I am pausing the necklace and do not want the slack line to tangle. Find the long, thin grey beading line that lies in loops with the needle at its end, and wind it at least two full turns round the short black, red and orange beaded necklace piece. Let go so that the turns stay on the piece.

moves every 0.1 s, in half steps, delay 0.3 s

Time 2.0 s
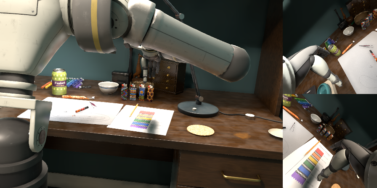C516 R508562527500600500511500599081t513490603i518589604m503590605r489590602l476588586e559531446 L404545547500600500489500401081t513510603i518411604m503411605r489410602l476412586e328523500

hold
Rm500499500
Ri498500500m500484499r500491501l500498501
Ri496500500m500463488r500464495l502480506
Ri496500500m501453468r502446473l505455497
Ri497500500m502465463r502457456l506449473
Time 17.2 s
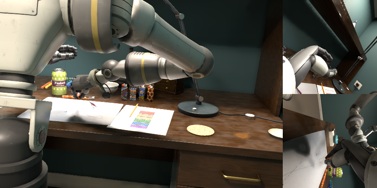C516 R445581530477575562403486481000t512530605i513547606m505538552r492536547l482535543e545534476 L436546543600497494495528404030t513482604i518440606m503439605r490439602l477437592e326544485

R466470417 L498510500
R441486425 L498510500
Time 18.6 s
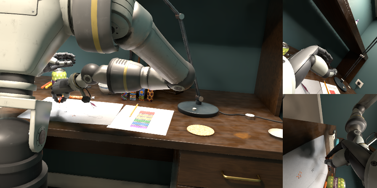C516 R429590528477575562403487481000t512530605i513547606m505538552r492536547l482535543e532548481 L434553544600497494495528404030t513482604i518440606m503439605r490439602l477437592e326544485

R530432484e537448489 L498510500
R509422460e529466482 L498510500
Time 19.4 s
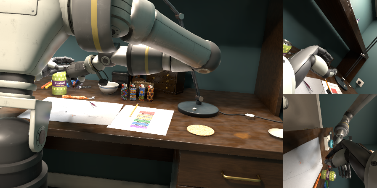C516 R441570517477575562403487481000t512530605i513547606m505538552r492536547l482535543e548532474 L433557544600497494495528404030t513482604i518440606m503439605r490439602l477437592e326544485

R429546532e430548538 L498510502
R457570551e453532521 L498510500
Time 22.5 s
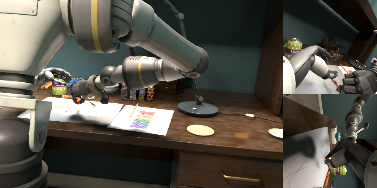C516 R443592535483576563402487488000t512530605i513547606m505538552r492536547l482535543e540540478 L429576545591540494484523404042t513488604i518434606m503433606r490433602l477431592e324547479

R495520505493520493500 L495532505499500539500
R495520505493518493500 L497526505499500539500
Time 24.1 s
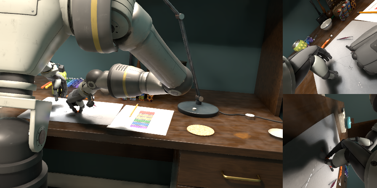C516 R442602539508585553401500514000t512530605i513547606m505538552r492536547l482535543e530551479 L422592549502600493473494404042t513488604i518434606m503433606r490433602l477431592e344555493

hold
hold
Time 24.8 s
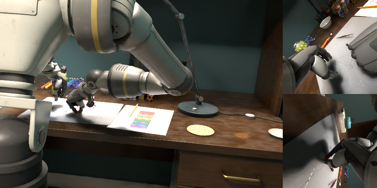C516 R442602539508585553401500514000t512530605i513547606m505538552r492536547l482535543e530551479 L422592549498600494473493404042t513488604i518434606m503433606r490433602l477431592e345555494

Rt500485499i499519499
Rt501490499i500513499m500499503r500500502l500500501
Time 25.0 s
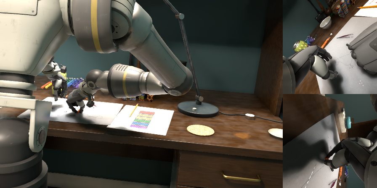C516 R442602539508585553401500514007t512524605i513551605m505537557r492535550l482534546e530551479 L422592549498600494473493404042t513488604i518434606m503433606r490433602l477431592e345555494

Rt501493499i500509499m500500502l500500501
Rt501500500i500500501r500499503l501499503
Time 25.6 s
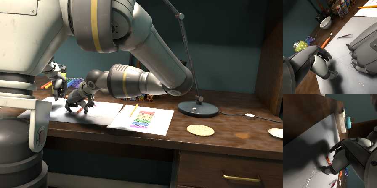C516 R442602539508585553401500514032t513509604i512571605m505536563r492534555l482533549e530551479 L422592549498600494473493404042t513488604i518434606m503433606r490433602l477431592e345555494

R500484500t500496501i500501501m500500501r500500501l500500501 L493492495
R502474500 L490488492
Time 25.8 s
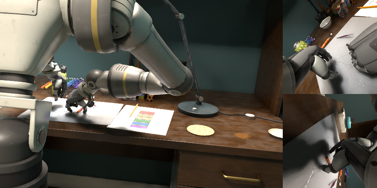C516 R442602539508585553401500514021t513517604i513564605m505536561r492534555l482533549e530551479 L422592548498600494473493404042t513488604i518434606m503433606r490433602l477431592e345555493

R506460497t500492501 L486482490
R515448493i500502500 L481478487
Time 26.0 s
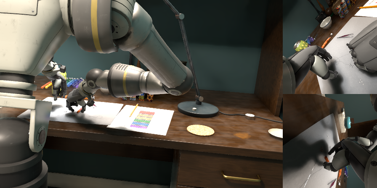C516 R442601539508585553401500514015t513521604i513561605m505536560r492534554l483533548e530551479 L421591548498600494473493404042t513488604i518434606m503433606r490433602l477431592e344555493

R526436489e535458502 L477474484
R537430483 L474472482
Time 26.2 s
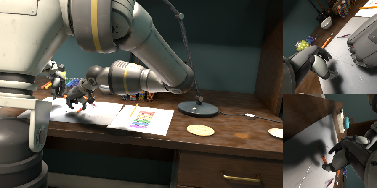C516 R442597539508585553401500514024t513514605i513565606m505536562r492534555l482533550e532549480 L419590547498600494473493404042t513488604i518434606m503433606r490433602l477431592e342554493

R551432476498500500500 L474472482
R558436473 L477474484
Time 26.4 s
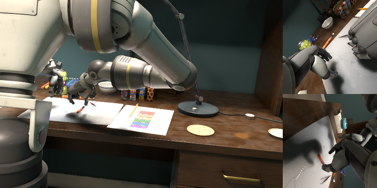C516 R445590537508584553401500514025t513513605i513566606m505536562r492534556l482533550e535545480 L417587545498600494473493404042t513488604i518434606m503433606r490433602l477431592e340553492

R560448473 L481478485
R552462476 L484482489
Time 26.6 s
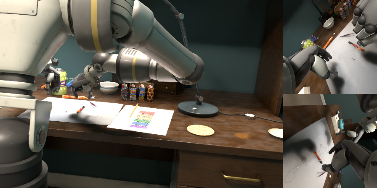C516 R448584536508585553401500514025t513513605i513566606m505536562r492534556l482533550e538542479 L415584544498600494473494404042t513488604i518434606m503433606r490433602l477431592e338552491

R532478486 L491490494
hold
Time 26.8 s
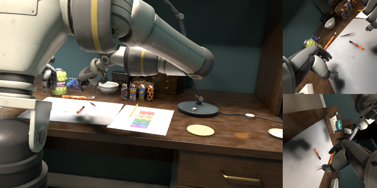C516 R457576532507585552401500514025t513513605i513566606m505536562r492534556l482533550e547534473 L412581542498600494473494404042t513488604i518434606m503433606r490433602l477431592e335550490

hold
hold
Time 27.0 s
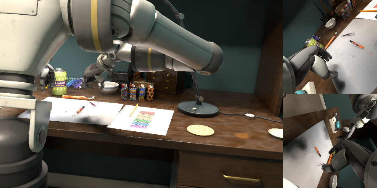C516 R460574530507585553401500514025t513513605i513566606m505536562r492534556l482533550e549532471 L411580541498600494473494404042t513488604i518434606m503433606r490433602l477431592e334549490

hold
hold
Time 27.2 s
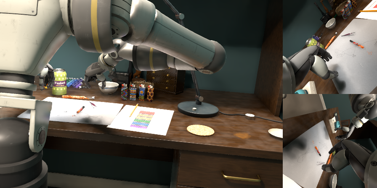C516 R461574530507585552401500514025t513513605i513566606m505536562r492534556l482533550e550531470 L411580541498600494473493404042t513488604i518434606m503433606r490433602l477431592e333549489

hold
hold
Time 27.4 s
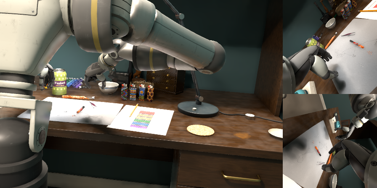C516 R461574530507585552401500514025t513513605i513566606m505536562r492534556l482533550e550531470 L411580541498600494473493404042t513488604i518434606m503433606r490433602l477431592e333549489

hold
hold
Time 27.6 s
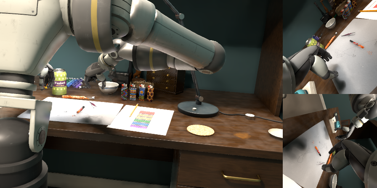C516 R461574530507585552401500514025t513513605i513566606m505536562r492534556l482533550e550531470 L411580541498600494473493404042t513488604i518434606m503433606r490433602l477431592e333549489

hold
hold
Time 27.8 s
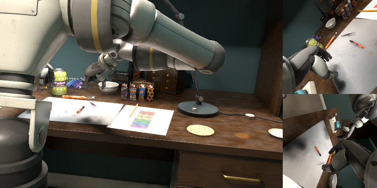C516 R461574530507585552401500514025t513513605i513566606m505536562r492534556l482533550e550531470 L411580541498600494473493404042t513488604i518434606m503433606r490433602l477431592e333549489

hold
hold
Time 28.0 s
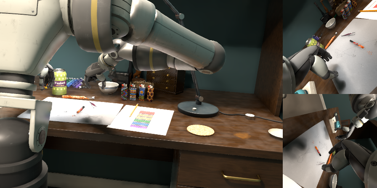C516 R461574530507585552401500514025t513513605i513566606m505536562r492534556l482533550e550531470 L411580541498600494473493404042t513488604i518434606m503433606r490433602l477431592e333549489

done
